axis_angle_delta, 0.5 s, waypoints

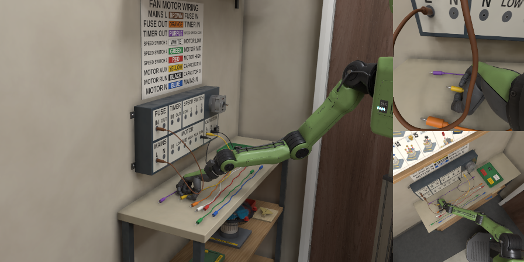R 611 -465 -4, 47 16 -87, 37 -93 3, 10, tips 18 29 106, 17 66 108, 7 43 74, -10 40 66. Base. Camera 1206 844 647, -42 -87 -25, -90 43 2

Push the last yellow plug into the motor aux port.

position: 0.0 -0.1 -0.3; rotation: 0.16 0.96 -0.24 0.3; gripper: 0.2; thumb: -0.1 0.4 0.1; index: 0.1 -0.9 0.0; middle: 0.0 0.0 0.0; ring: 0.0 0.0 0.0
base: 0.0 0.0 0.0
